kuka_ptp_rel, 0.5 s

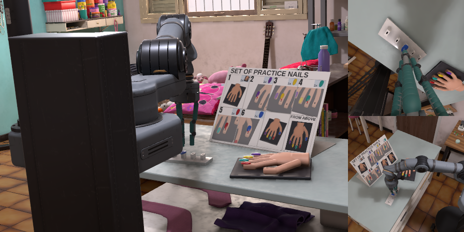R joints -4 -24 73 47 -19 74 -85, 639 249 74, -8 0 -100, 100 2 -8, 27. Torso joints 851. Base. Camera -831 -756 577, 79 56 -23, 57 -82 -7

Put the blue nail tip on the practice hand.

PTP_REL {A1 -4.00, A2 2.95, A3 3.10, A4 -5.11, A5 -1.95, A6 2.71, A7 -4.52}
